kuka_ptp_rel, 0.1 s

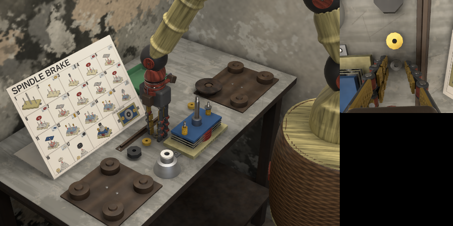R joints 9 24 39 87 0 29 -75, 577 -89 21, 0 0 -100, 91 -42 0, 34. Torso joints 263. Base. Camera 223 1225 1072, 19 -79 -58, -97 -22 -1

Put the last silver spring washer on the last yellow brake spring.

PTP_REL {A1 -0.02, A2 0.10, A3 -0.04, A4 -0.09, A5 -0.02, A6 0.11, A7 0.05}
GRIP(15.4)
